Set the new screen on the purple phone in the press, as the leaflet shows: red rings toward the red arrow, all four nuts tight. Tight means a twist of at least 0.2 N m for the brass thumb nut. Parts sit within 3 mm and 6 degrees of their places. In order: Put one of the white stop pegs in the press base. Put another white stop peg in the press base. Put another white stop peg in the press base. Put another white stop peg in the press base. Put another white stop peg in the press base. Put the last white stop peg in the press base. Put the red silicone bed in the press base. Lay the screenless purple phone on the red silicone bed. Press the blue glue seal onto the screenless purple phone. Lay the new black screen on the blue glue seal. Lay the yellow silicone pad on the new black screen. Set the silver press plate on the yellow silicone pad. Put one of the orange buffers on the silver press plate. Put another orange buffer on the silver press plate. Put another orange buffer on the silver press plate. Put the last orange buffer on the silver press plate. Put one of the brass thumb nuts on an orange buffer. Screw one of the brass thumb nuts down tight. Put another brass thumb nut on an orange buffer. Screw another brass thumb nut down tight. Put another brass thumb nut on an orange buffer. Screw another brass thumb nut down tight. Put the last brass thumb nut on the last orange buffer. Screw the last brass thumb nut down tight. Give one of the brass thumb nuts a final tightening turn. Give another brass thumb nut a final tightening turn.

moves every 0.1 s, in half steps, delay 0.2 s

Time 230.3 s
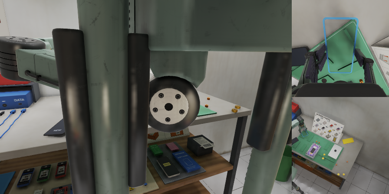C516 R424555439505600499526500596074e427506351

R615470477500542500500
R610472477500542500500
R610472479499542502500
R612474478499542502500
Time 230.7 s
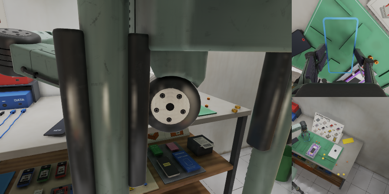C516 R448549434503600498553500585074e428503348

R617478478500542500500
R614486479501542498500
R615488477502542501500
R612494478502540501500
